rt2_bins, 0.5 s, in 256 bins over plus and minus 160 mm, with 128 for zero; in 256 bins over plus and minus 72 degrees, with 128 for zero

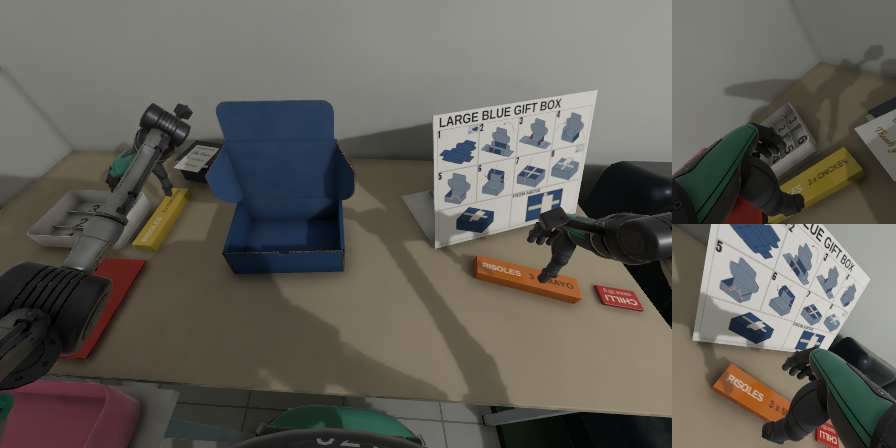R 429 -371 896, -2 0 -100, 97 -25 -2, 79, tips 15 0 124, 21 94 125, 4 94 126, -12 95 122, -28 95 107. L 567 482 905, 0 17 -98, -1 -98 -17, 69, tips 15 -5 125, 21 -88 125, 4 -89 125, -12 -89 122, -27 -90 108. Base. Head 3 45. Camera 118 5 1333, 65 4 -76, 6 -100 -1

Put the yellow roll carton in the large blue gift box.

0 128 126 81 128 127 128 76 128 133 128 128 122 128 128 123 128 128 124 128 128 123 130 127 128 80 127 128 128 74 128 128 128 128 128 128 128 128 128 128 128 128 128 128 128 128 128 128 128 128
